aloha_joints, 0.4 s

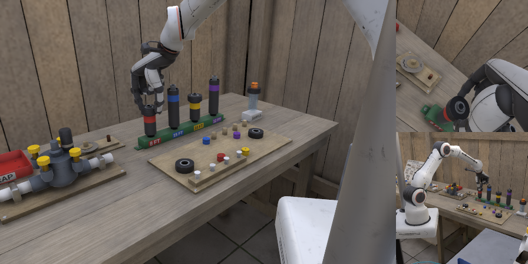R joints -43 37 82 10 30 -33, 572 554 916, 0 1 -100, 56 83 1, 28, tips 10 32 177, 26 99 178, 9 64 99, -14 59 89, -31 58 80. Torso joints 488. Base. Camera -270 280 1218, 90 12 -41, 13 -99 1
[-0.757, 0.640, 1.428, 0.177, 0.518, -0.582, 0.20, 0.010, 0.032, 0.177, 0.026, 0.099, 0.178, 0.009, 0.064, 0.099, -0.014, 0.059, 0.089, -0.031, 0.058, 0.080, 0.488, 0.000, 0.000, 0.000]

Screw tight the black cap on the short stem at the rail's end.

[-0.760, 0.638, 1.429, 0.154, 0.518, -0.549, 0.24, 0.022, 0.027, 0.177, 0.022, 0.103, 0.178, 0.009, 0.064, 0.099, -0.014, 0.059, 0.089, -0.030, 0.058, 0.079, 0.489, 0.000, 0.000, -0.001]
